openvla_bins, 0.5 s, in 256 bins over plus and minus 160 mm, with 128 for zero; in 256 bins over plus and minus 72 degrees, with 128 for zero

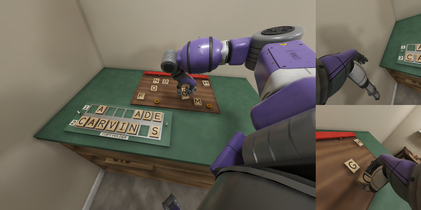R 148 -66 587, 0 68 73, 98 -14 13, 35, tips 15 22 124, 23 72 125, 6 72 126, -10 40 60. L -472 71 209, 0 68 73, 64 56 -52, 96, tips 15 12 123, 21 -106 124, 4 -106 125, -13 -107 122. Base. Head -40 47. Camera 448, 0 -68 -73

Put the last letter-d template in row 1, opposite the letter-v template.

70 134 110 128 89 84 53 128 128 128 128 128 128 128 128 127 128 129 126 128 128 128 128 128 128 255 128 128 128 128 128 128 128 128 128 128 128 128 128 128 128 128 128
